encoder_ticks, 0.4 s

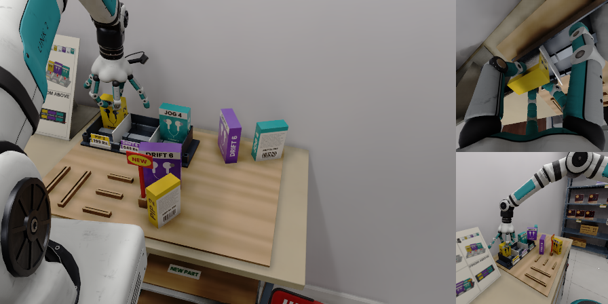R joints -9 64 60 7 52 -166, 762 137 122, 6 11 -99, -99 16 -4, 38, tips 0 -29 146, 90 -29 145, 15 21 144, -15 21 144, -100 -33 140. Torso joints 837. Base. Camera -67 -183 637, 78 -3 -63, 3 -100 9
1947,2776,2725,2133,2642,156,38,0,-29,146,90,-29,145,15,21,144,-15,21,144,-100,-33,140,837,0,0,2048

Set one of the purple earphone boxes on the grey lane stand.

1949,2744,2742,2130,2657,169,52,0,-34,147,106,-34,135,20,27,146,-20,28,147,-107,-35,135,837,0,0,2048
